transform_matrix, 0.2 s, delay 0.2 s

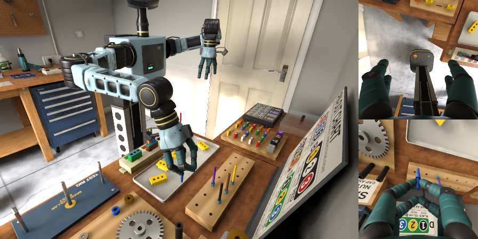R 577 -500 137, 41 3 -91, -8 100 -1, 2, tips 19 -9 131, 19 9 131, -19 6 126, -19 -5 125. L 408 68 262, 0 0 -100, 0 -100 0, 112, tips 19 66 131, 19 -66 131, -19 -66 131, -19 66 131. Base. Camera 738 -849 482, -42 78 -46, 88 48 2
right matrix: -0.907 -0.084 0.412 0.577 -0.081 0.996 0.026 -0.500 -0.413 -0.010 -0.911 0.137; gripper: 0.002; thumb: 0.019 -0.009 0.131; index: 0.019 0.009 0.131; middle: -0.019 0.006 0.126; ring: -0.019 -0.005 0.125
left matrix: 1.000 0.000 -0.003 0.408 0.000 -1.000 0.002 0.068 -0.003 -0.002 -1.000 0.262; gripper: 0.112; thumb: 0.019 0.066 0.131; index: 0.019 -0.066 0.131; middle: -0.019 -0.066 0.131; ring: -0.019 0.066 0.131
base: 0.000 0.000 0.000

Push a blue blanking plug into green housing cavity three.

right matrix: -0.697 -0.646 0.311 0.476 -0.589 0.764 0.264 -0.473 -0.408 0.001 -0.913 0.138; gripper: 0.000; thumb: 0.019 -0.002 0.129; index: 0.019 -0.003 0.125; middle: -0.019 -0.011 0.115; ring: -0.019 0.012 0.115
left matrix: 1.000 0.000 -0.001 0.407 0.000 -1.000 0.002 0.068 -0.001 -0.002 -1.000 0.262
